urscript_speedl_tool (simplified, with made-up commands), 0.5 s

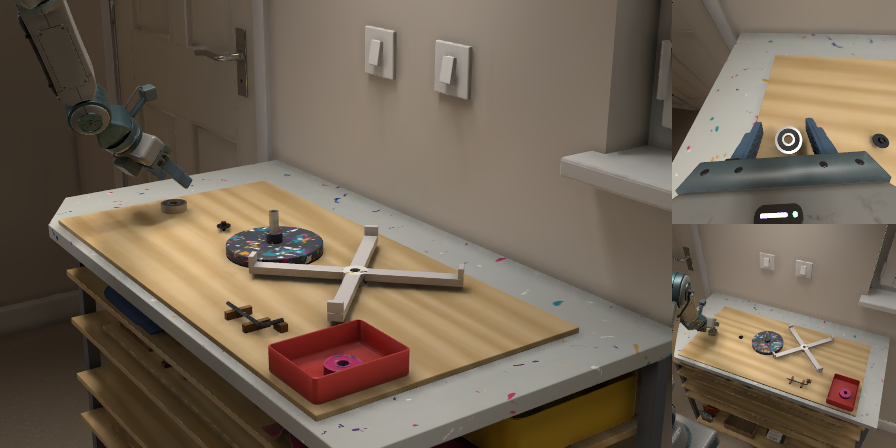R -297 528 1801, 50 68 53, 72 1 -69, 61. Camera 599, 0 33 95, 100 1 0

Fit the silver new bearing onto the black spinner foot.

speedl(in_tool([-0.006, 0.000, 0.005, 0.02, 0.01, 0.00]), a=5)
rq_move(114)
